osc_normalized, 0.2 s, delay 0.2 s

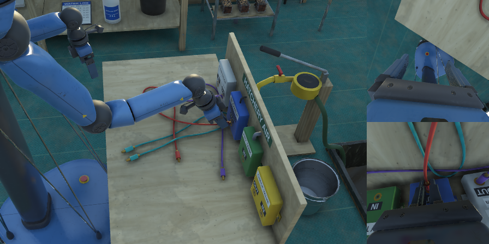R 653 -72 858, 53 1 -85, -1 100 0, 14. L 192 238 892, 13 3 -99, 37 -93 2, 94. Base. Camera 326 -930 1864, 14 65 -75, 99 -16 5

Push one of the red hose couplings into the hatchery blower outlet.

[0.029, 0.002, 0.003, 0.001, -0.003, 0.001, 1.00, 0.000, 0.000, 0.000, 0.000, 0.000, 0.000, -1.00, -0.002, 0.000, 0.000]
